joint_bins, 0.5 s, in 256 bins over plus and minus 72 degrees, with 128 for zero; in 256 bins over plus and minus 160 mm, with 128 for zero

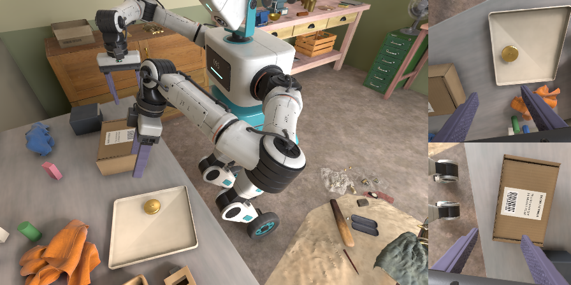R joints 118 27 -99 93 -67 92 -18, 455 -101 939, 3 0 -100, 99 -13 3, 80. L joints 99 54 -77 117 84 -93 58, 480 217 925, 39 -3 -92, 9 100 0, 80. Torso joints 219. Base. Camera 444 688 1374, -28 -68 -67, -92 39 -1

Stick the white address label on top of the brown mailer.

129 130 129 130 129 129 129 160 128 128 128 128 128 128 128 160 128 128 128 128
